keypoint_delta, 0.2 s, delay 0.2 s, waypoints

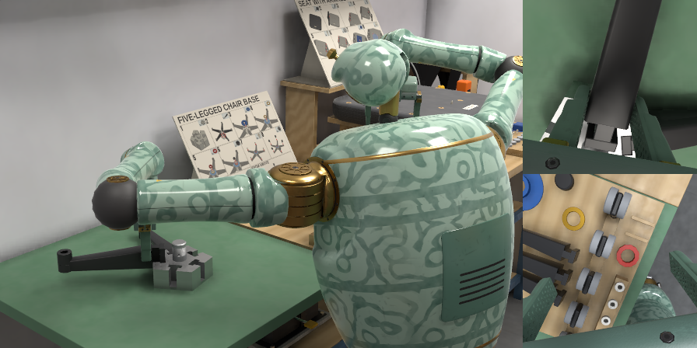R 342 484 1855, 2 97 23, 99 0 -11, 110. L -255 687 1481, -1 100 0, -16 0 99, 39. Base. Camera 758, 0 32 95, 100 0 0

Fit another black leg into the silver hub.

R500500500500500499500499500 L500510499501501491498501510 B500500500
